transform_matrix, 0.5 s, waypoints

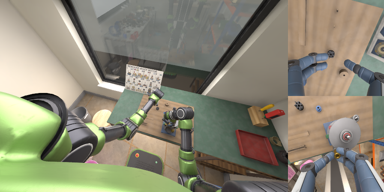R 399 -88 209, -1 -10 -99, -16 -98 11, 2, tips 0 -11 144, 12 9 146, -12 7 146. L 621 53 109, -3 -1 -100, 99 13 -3, 35, tips 0 27 130, 12 -26 131, -12 -26 131. Base. Camera 102 21 947, 54 17 -82, 29 -96 0
right matrix: 0.987 -0.161 -0.010 0.399 -0.161 -0.981 -0.105 -0.088 0.007 0.105 -0.994 0.209; gripper: 0.002; thumb: 0.000 -0.011 0.144; index: 0.012 0.009 0.146; middle: -0.012 0.007 0.146
left matrix: -0.126 0.992 -0.028 0.621 0.992 0.126 -0.006 0.053 -0.003 -0.029 -1.000 0.109; gripper: 0.035; thumb: 0.000 0.027 0.130; index: 0.012 -0.026 0.131; middle: -0.012 -0.026 0.131
base: 0.000 0.000 0.000

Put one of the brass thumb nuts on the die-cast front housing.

right matrix: 0.615 -0.786 -0.070 0.402 -0.789 -0.611 -0.069 -0.088 0.012 0.098 -0.995 0.208; gripper: 0.000; thumb: 0.000 0.000 0.139; index: 0.012 -0.003 0.140; middle: -0.012 0.000 0.143
left matrix: -0.126 0.992 -0.028 0.621 0.992 0.126 -0.006 0.053 -0.002 -0.029 -1.000 0.108
